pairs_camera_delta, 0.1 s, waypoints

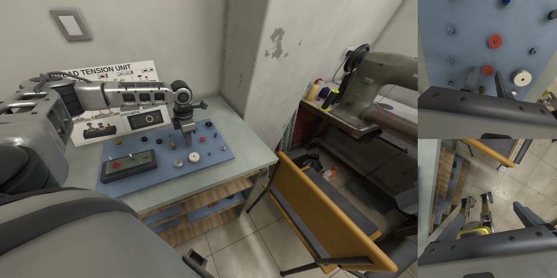R 287 93 139, 0 71 70, 87 35 -35, 110. L -88 2 584, 0 71 71, 38 65 -66, 36. Base. Head 30 45. Camera 460, 0 -71 -71

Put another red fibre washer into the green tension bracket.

R: position x=+0 y=+0 z=+0 | L: position x=-1 y=+3 z=+4 rotation rx=+0.2 ry=+0.0 rz=+0.0 | base forward=+0 left=+0 turn_left=+0.0 | head pan=-0.3 tilt=+0.0
